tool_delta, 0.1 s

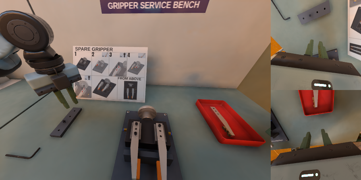R 358 215 128, 1 100 -1, 100 -1 0, 36. L -224 223 244, 1 100 1, 63 -2 78, 18. Base. Head 0 35. Camera 370, 0 57 82, 100 0 0

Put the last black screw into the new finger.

R500500500500500500500 L542475504501501470500 B500500500
